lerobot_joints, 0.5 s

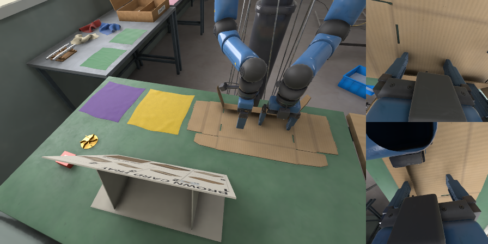R joints -25 2 95 1 -99 -68, 403 -60 33, -3 0 -100, 100 5 -3, 94. L joints -24 -1 96 0 -94 25, 395 72 15, 1 0 -100, 1 -100 0, 94. Torso joints 751. Base. Camera 911 -95 578, -59 -27 -76, -32 94 -9
{"right_j1.pos": -25.2, "right_j2.pos": 1.7, "right_j3.pos": 95.2, "right_j4.pos": 0.7, "right_j5.pos": -98.6, "right_j6.pos": -67.7, "right_grip.pos": 100, "left_j1.pos": -24.5, "left_j2.pos": -1.5, "left_j3.pos": 95.5, "left_j4.pos": -0.2, "left_j5.pos": -93.6, "left_j6.pos": 25.0, "left_grip.pos": 100, "t1.pos": 750.6, "forward.pos": 0.0, "left.pos": 0.0, "turn_left.pos": 0.0}

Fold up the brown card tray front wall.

{"right_j1.pos": -25.9, "right_j2.pos": 0.2, "right_j3.pos": 98.8, "right_j4.pos": 0.0, "right_j5.pos": -99.2, "right_j6.pos": -67.1, "right_grip.pos": 100, "left_j1.pos": -24.3, "left_j2.pos": -1.8, "left_j3.pos": 92.8, "left_j4.pos": 0.1, "left_j5.pos": -91.1, "left_j6.pos": 24.3, "left_grip.pos": 100, "t1.pos": 749.2, "forward.pos": -0.2, "left.pos": 0.0, "turn_left.pos": 0.0}
